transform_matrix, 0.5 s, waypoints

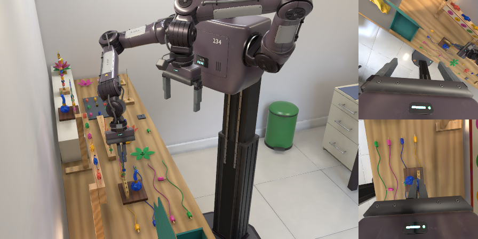R 452 -172 185, 17 30 -94, 87 -49 0, 4. L 452 146 559, 0 0 -100, 0 -100 0, 110. Base. Camera 1202 837 1083, -63 -59 -50, -68 73 0
right matrix: 0.456 0.874 0.169 0.452 0.821 -0.486 0.300 -0.172 0.344 0.001 -0.939 0.185; gripper: 0.004
left matrix: 1.000 0.000 -0.002 0.452 0.000 -1.000 0.001 0.146 -0.002 -0.001 -1.000 0.559; gripper: 0.110
base: 0.000 0.000 0.000

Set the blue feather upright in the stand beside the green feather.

right matrix: 0.457 0.873 0.168 0.451 0.820 -0.487 0.300 -0.173 0.344 0.001 -0.939 0.180; gripper: 0.000
left matrix: 1.000 0.000 -0.004 0.452 0.000 -1.000 0.001 0.146 -0.004 -0.001 -1.000 0.559
